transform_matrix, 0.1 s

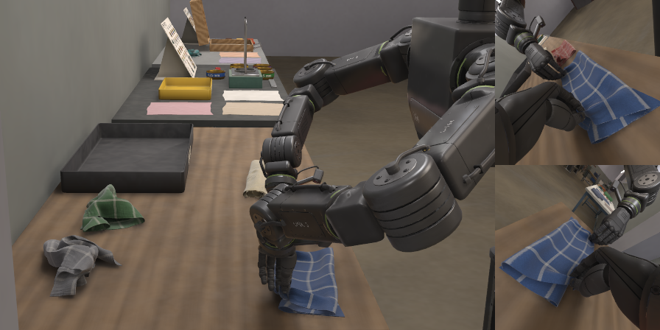R 366 -77 26, 0 0 -100, 9 100 0, 0, tips 14 37 102, 18 47 106, 3 45 104, -10 42 102, -23 43 92. L 382 96 27, 0 0 -100, 10 99 0, 0, tips 14 -39 102, 18 -50 106, 3 -46 104, -10 -44 102, -23 -45 92. Base. Camera 491 1215 570, -4 -96 -27, -100 3 1
right matrix: -0.996 0.093 0.005 0.366 0.093 0.996 -0.001 -0.077 -0.005 -0.001 -1.000 0.026; gripper: 0.000; thumb: 0.014 0.037 0.102; index: 0.018 0.047 0.106; middle: 0.003 0.045 0.104; ring: -0.010 0.042 0.102; little: -0.023 0.043 0.092
left matrix: -0.995 0.104 0.002 0.382 0.104 0.995 0.004 0.096 -0.001 0.004 -1.000 0.027; gripper: 0.000; thumb: 0.014 -0.039 0.102; index: 0.018 -0.050 0.106; middle: 0.003 -0.046 0.104; ring: -0.010 -0.044 0.102; little: -0.023 -0.045 0.092
base: 0.000 0.000 0.000

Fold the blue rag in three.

right matrix: -0.996 0.093 0.005 0.363 0.093 0.996 -0.001 -0.079 -0.005 0.000 -1.000 0.022; gripper: 0.006; thumb: 0.013 0.029 0.104; index: 0.018 0.049 0.106; middle: 0.003 0.050 0.104; ring: -0.010 0.049 0.102; little: -0.024 0.052 0.092
left matrix: -0.995 0.104 0.002 0.379 0.104 0.995 0.004 0.098 -0.002 0.004 -1.000 0.022; gripper: 0.008; thumb: 0.012 -0.028 0.105; index: 0.018 -0.050 0.105; middle: 0.004 -0.050 0.105; ring: -0.010 -0.052 0.102; little: -0.023 -0.051 0.092
